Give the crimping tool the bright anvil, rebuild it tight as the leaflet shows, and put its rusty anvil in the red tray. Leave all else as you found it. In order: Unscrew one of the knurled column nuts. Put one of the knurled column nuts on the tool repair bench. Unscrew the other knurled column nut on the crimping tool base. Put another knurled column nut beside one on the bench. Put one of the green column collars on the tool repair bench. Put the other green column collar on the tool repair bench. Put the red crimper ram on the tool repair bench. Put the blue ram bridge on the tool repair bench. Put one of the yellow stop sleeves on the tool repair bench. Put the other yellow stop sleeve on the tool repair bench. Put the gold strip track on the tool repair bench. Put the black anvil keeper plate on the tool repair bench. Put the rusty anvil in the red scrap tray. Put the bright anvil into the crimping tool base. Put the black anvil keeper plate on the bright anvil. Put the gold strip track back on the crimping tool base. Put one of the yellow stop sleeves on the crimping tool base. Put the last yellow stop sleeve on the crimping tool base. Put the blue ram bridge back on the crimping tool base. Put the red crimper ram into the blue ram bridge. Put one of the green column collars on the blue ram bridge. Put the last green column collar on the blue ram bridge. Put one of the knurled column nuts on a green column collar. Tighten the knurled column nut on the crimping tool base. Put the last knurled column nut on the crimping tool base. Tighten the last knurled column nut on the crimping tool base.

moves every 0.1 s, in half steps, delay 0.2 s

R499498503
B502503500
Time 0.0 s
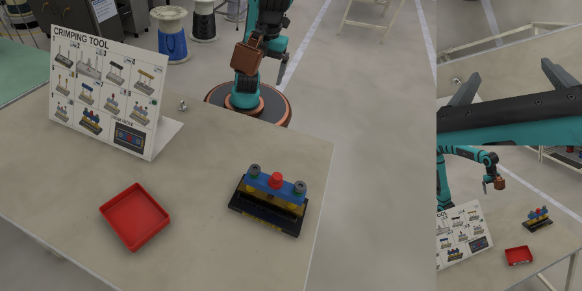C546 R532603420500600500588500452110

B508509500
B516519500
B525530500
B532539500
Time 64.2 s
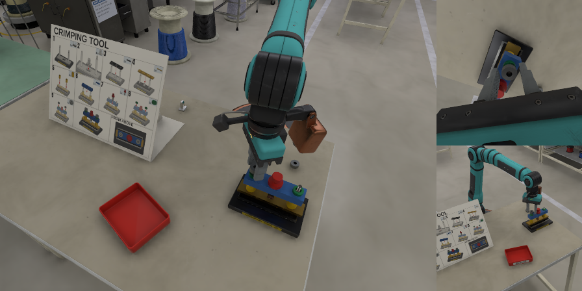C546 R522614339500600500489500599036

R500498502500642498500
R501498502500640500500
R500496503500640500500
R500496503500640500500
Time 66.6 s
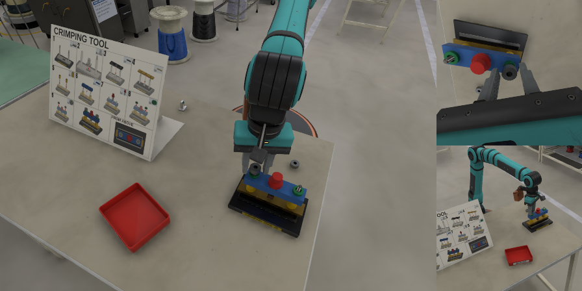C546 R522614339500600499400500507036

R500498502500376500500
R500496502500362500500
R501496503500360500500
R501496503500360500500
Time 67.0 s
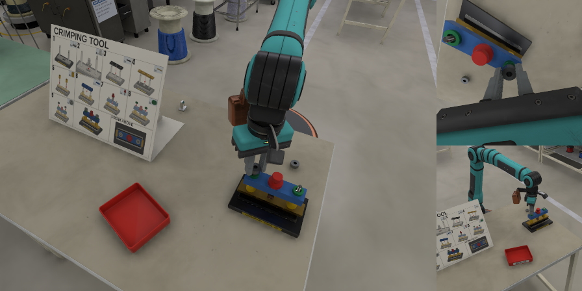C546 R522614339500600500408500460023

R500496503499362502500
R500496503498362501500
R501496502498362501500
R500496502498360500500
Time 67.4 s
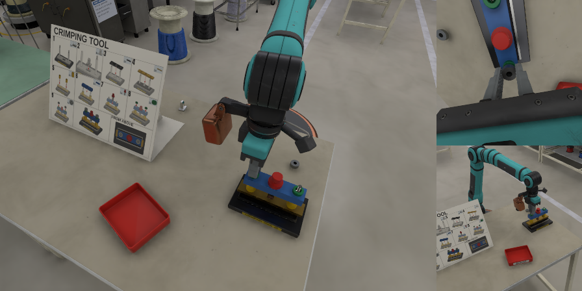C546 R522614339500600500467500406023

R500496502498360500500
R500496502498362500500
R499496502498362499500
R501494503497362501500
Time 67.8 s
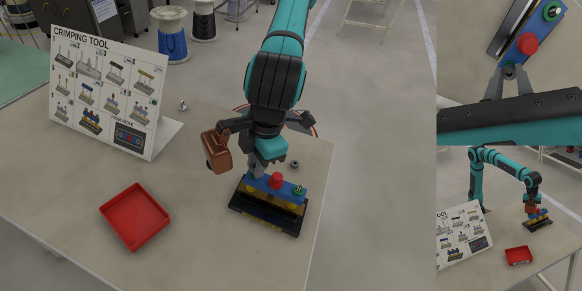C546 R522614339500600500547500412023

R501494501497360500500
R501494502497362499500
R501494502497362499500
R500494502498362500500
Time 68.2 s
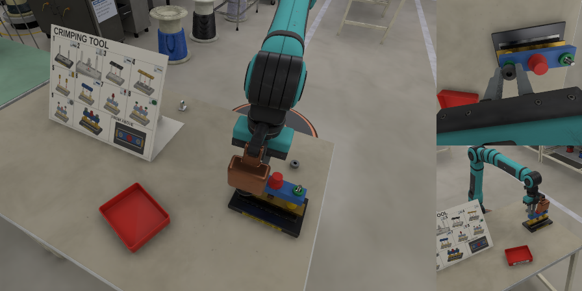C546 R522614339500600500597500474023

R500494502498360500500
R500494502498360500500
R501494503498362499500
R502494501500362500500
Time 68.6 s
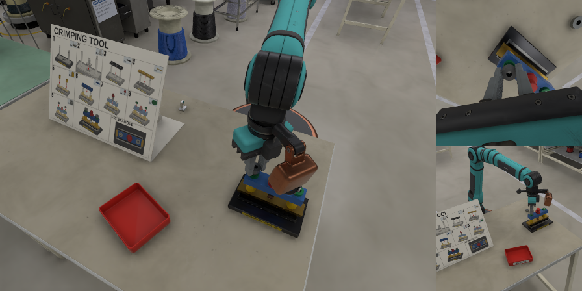C546 R522614339500600500585500553023

R501494502500362500500
R501496502500368500500
R501498502500406500500
R500498502
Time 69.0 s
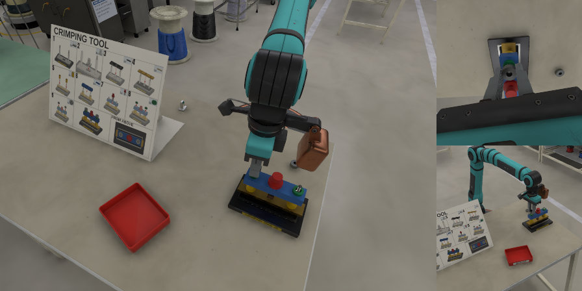C546 R522613339500600499519501598023

hold
hold
hold
R500480502
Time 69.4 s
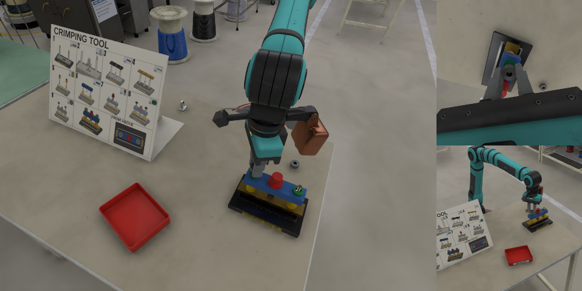C546 R522613339500600500488500599023

R502466504500504500500
R507454509500532500500
R514454518500564500500
R524460526500592500500
R531468533500602500500
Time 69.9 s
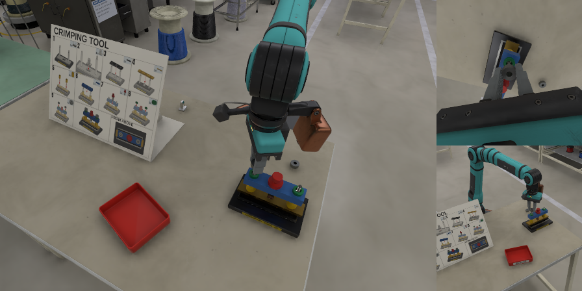C546 R522609339500600500492500600023

R535480538500606498500
R539490539499608498500
R538500541499608498500
R539510541500608500500
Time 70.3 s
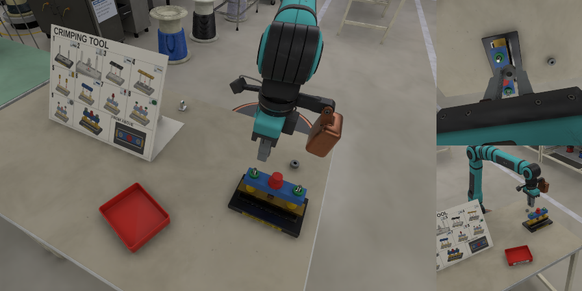C546 R527604343500600500547500588023

R535522539500608500500
R532530534500608500500
R528536529500608500500
R526540526501608498500
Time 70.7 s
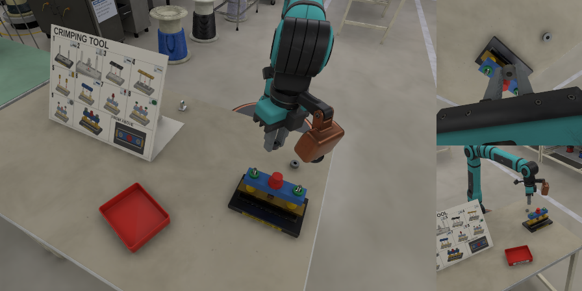C546 R533605350500600500591500542023

R521544523500608500500
R519548519500608500500
R514550518500608500500
R512552515500608500500
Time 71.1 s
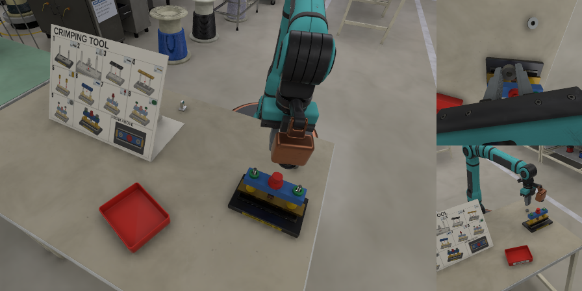C546 R538613354501600500598499480023

R510552513500608500500
R509554511500608500500
R507552507500608500500
R506552506500608500500
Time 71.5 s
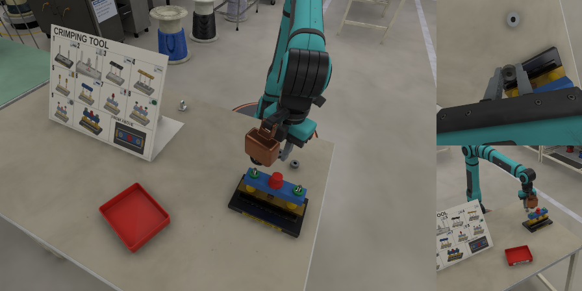C546 R540622357500600500566499425023

R505552504501606498500
R503552505500602500500
R502548504500594500500
R500540504500580500500
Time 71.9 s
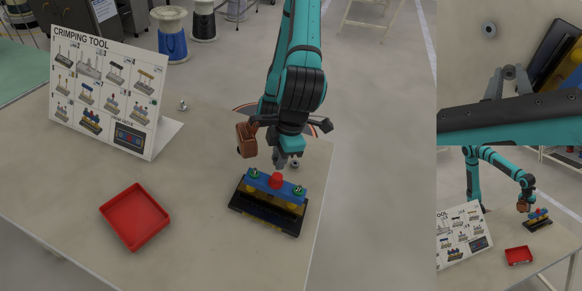C546 R541631357500600499509499400023

R500536502500552500500
R501530502500526500500
R501522502
hold
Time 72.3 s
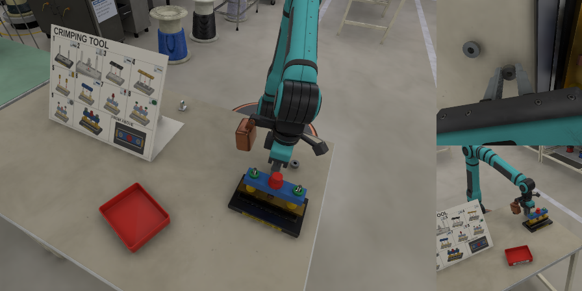C546 R542639358500600499460500408023

R499500503
hold
hold
R501498502
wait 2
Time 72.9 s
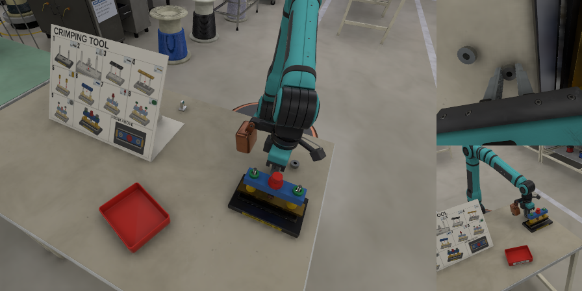C546 R542642358500600500457500410023

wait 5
R499498503500500500513
hold
hold
hold
hold
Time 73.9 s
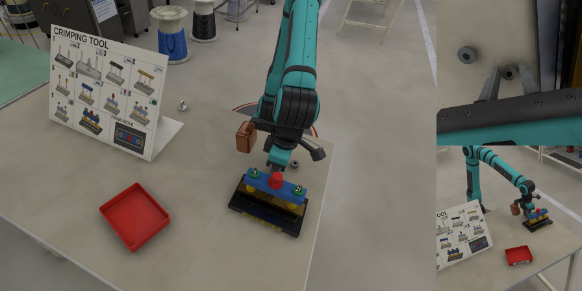C546 R542642358500600500457500410036

hold
R500472500
R499446498500502500500
R501408488
R503386479
R504374462
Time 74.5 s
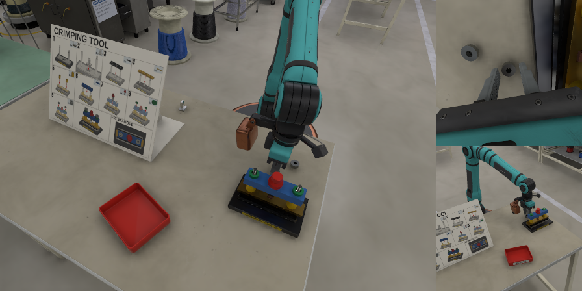C546 R542637357500600500457500410036

R505376446
R509386427
R513400412
R515424397
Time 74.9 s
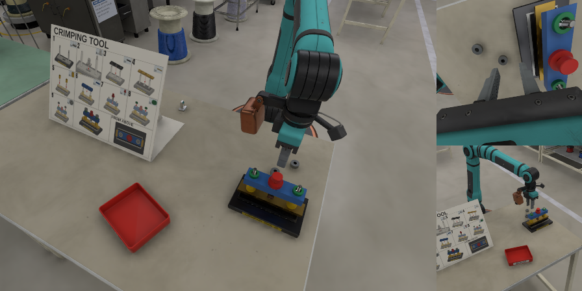C546 R542617351500600500456500410036

R515452393
R512490410
R508518438
R506522471
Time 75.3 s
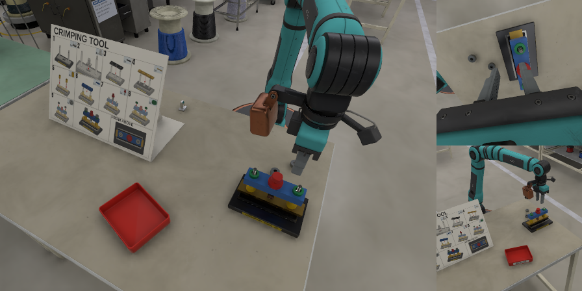C546 R545604333500600500457500410036

R502512490
hold
hold
hold
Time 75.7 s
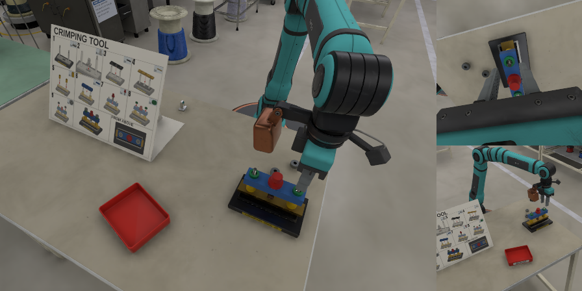C546 R546608327500600500457500410036

R499522503
R499546503
R499558503
R501550502
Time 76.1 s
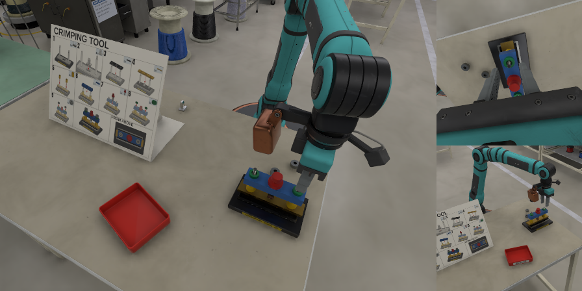C546 R546609327500600500457500410036

R499528503
hold
R499500503
hold
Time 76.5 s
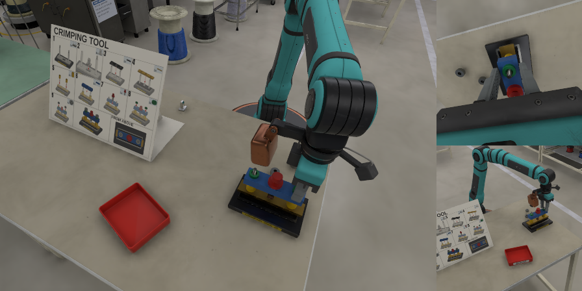C546 R546618327500600500457500410036

hold
R499496503499500498464
hold
hold
hold
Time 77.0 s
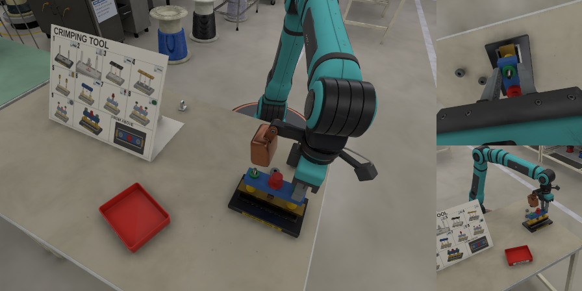C546 R546618327500600500457500410023

R499492503
R499480503
R499464503
R499448503
R495442494
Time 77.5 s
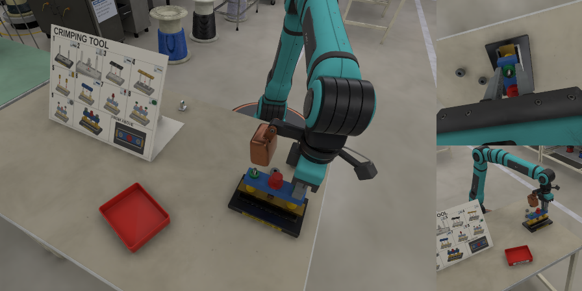C546 R546617327501600500457500410023

R483446479
R470472457
R454512433
R447554421
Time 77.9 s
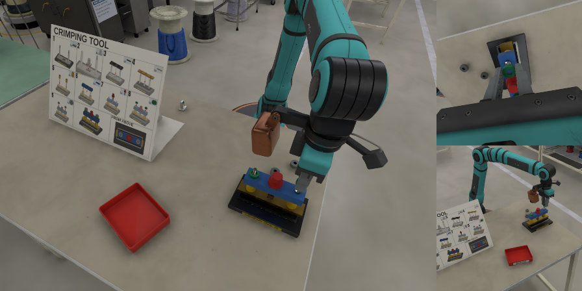C546 R545608326501600499457500410023

R446586420
R455602433
R466610448
R475610466
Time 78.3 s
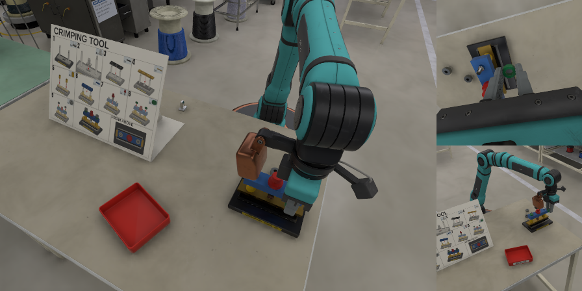C546 R537615314501600500457501410023

R483602479
R491584491
R496558497
R498534501
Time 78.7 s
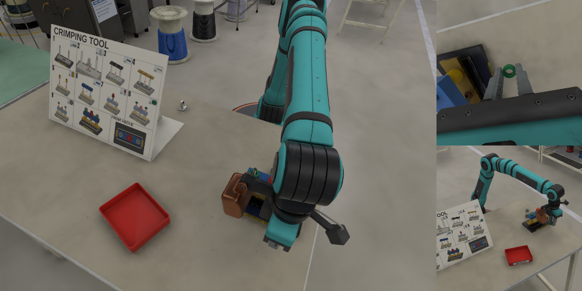C546 R532634306501600500457500410023

R499516503
hold
hold
hold
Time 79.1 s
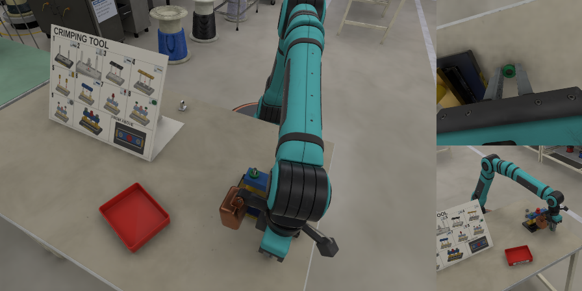C546 R532642305501600500457500410023

R499498503500500500512
hold
hold
hold
hold
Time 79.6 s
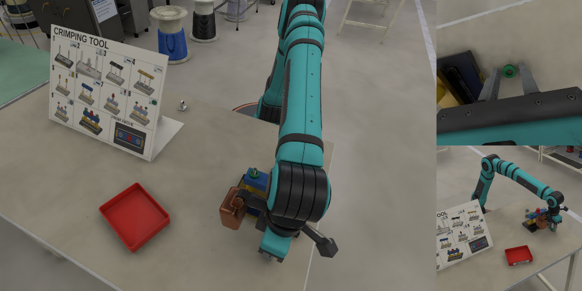C546 R531642305501600500457500410035

hold
R499470503
R497440508
R495400518
R491380533
R486370549
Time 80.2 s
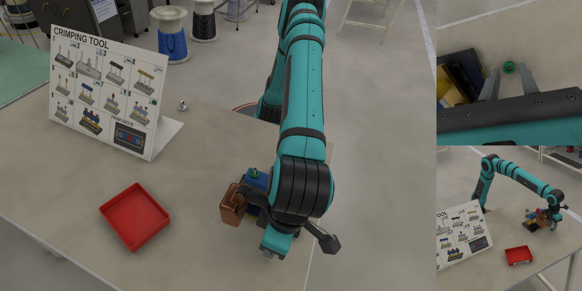C546 R531637306501600500457500410035

R481376567
R476388585
R473402600
R468426613
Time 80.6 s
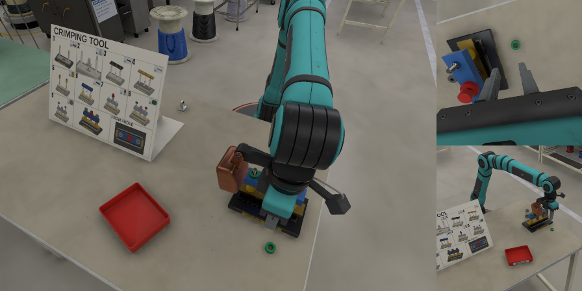C546 R529616314501600499457500410035

R468452618
R474488597
R480516569
R491524536
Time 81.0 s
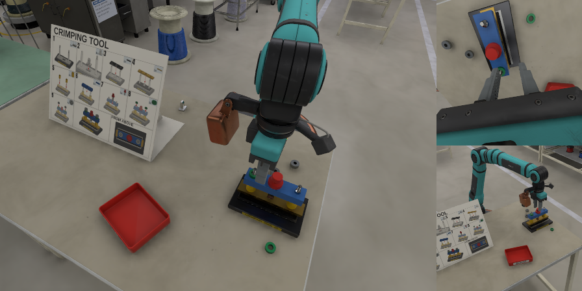C546 R524605332501600499457500410035

hold
hold
hold
R499522503
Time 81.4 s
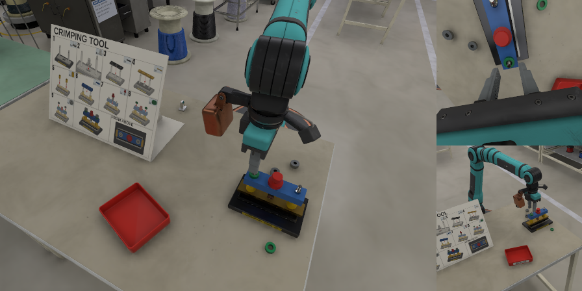C546 R522608339501600500457500410035

R499546503
R499558503
R501548502
R501526502
R501512502
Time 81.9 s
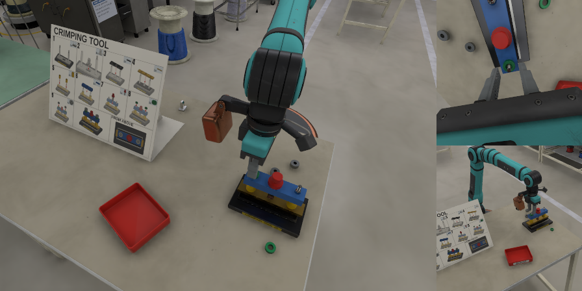C546 R522614339501600500457500410035

hold
R499498503
hold
R499496503500500500465
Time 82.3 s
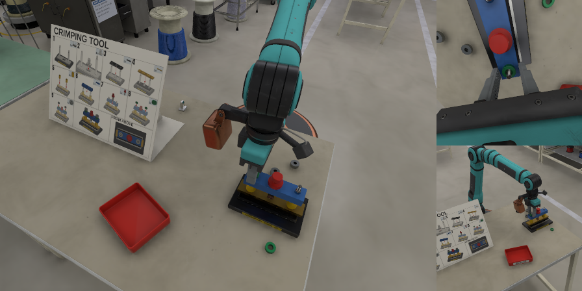C546 R522618338501600500457500410035

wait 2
R501498502
R501496502
R501486502
R499472503
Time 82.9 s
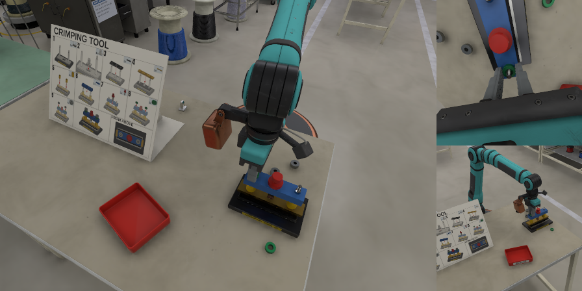C546 R522618339501600500457500410023

R499456503
R497446504
R486446502
R467456500
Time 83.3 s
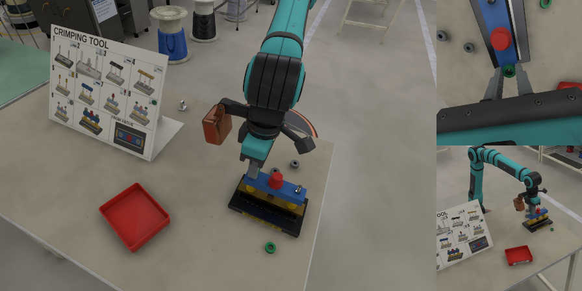C546 R522613339501600500457500410023

R438494501
R420534499
R413576500
R420598501
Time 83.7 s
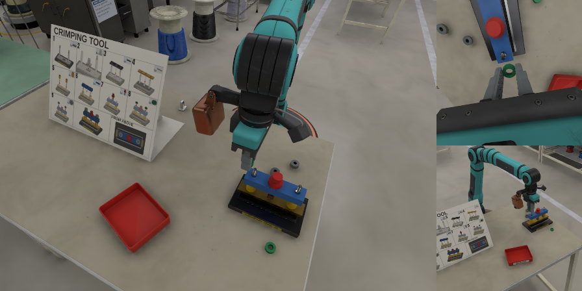C546 R516608338501600500457500410023

R436610502
R454614502
R470606501
R485592501
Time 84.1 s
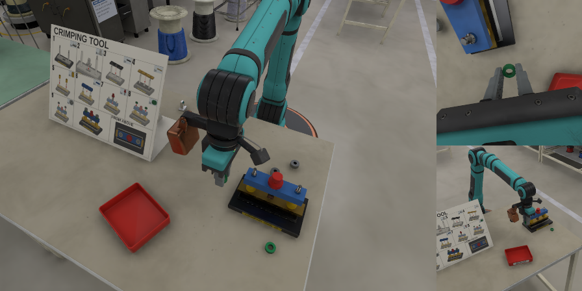C546 R503625338501600500457500410023

R494566501
R499546503
R499524503
hold
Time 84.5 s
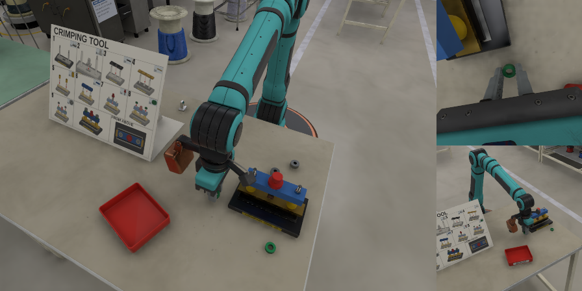C546 R500640338501600500457500410023

R501500502
hold
hold
R501500502500500500512
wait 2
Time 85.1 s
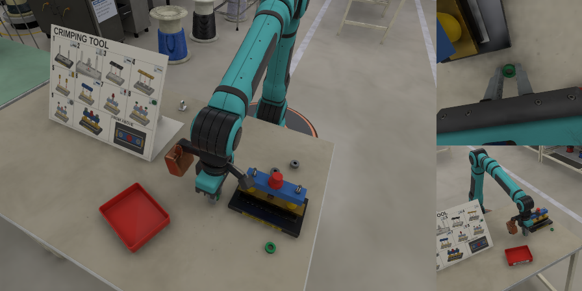C546 R500642338501600500457500410023

hold
R501496502
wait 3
R501470502
R503440501
R511400499
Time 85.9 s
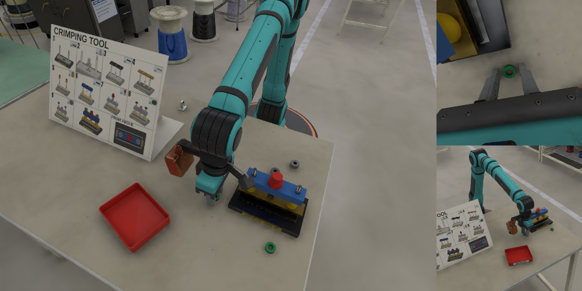C546 R500643338501600500457500410035

R520378499
R537368498
R554370496
R580384490
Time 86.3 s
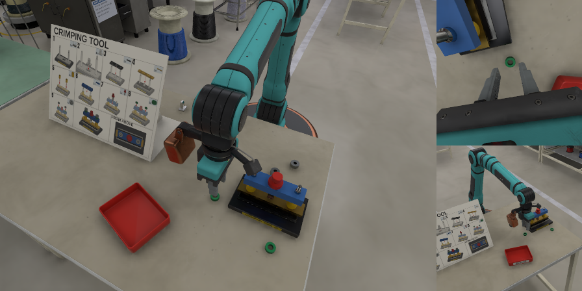C546 R502627338500600500457500410035

R600404487
R618438483
R624466485
R607496486
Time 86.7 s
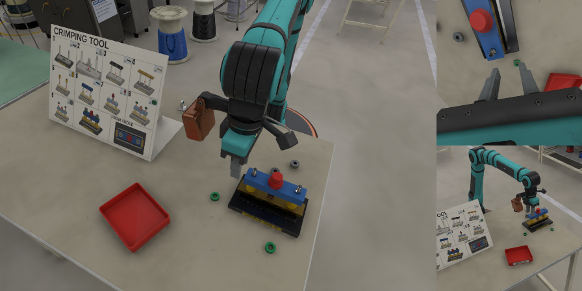C546 R515608336500600500457500410035

R582510491
R547514495
hold
hold
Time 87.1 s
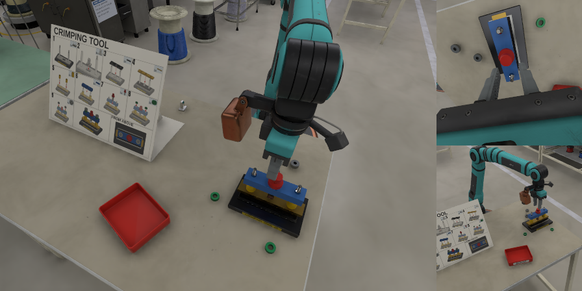C546 R532607333500600500457500410035

R501498502
hold
hold
hold
R499516503
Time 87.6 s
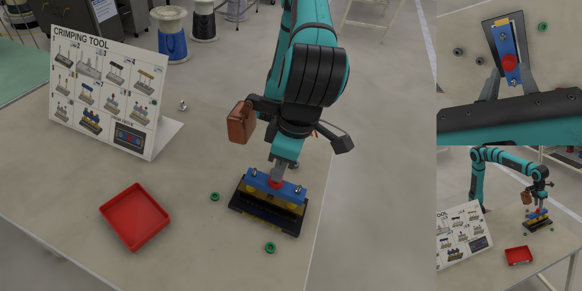C546 R534608333501600500457500410035

R499532503
R499540503
R499532503
R499518503
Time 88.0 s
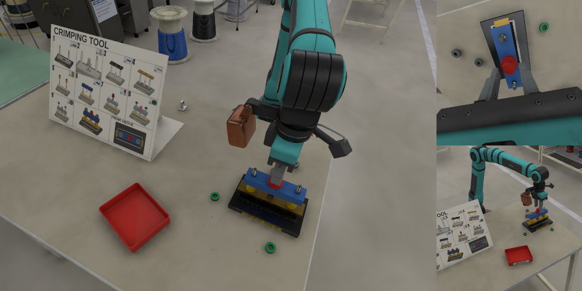C546 R534611333501600500457500410035

hold
hold
hold
R499498503500498500465
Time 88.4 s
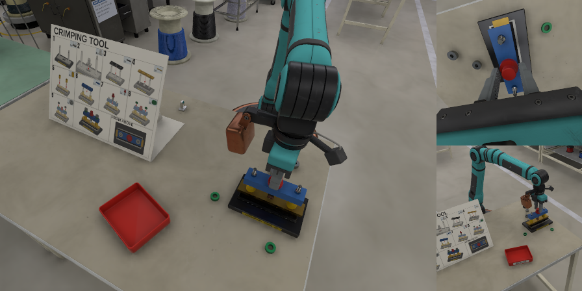C546 R534615333501600500457500410035

hold
hold
hold
R501494502
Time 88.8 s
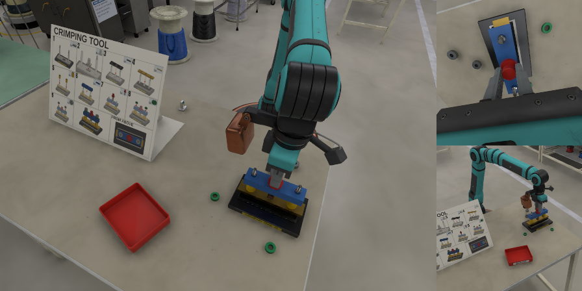C546 R534615333501600500457500410023

R501480502
R499458503
R499430503
R501416506
R506422522
R510444544
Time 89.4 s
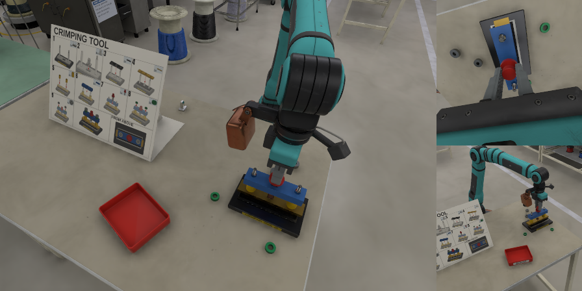C546 R534610333501600500457500410023

R518478576
R525508599
R529532613
R530546616500502500500
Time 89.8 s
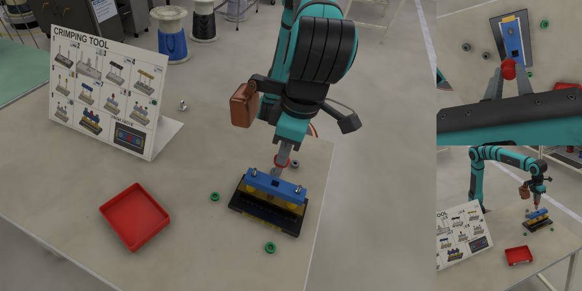C546 R535600338501600500457500410023

R529556612
R529562608
R526568601
R524572591
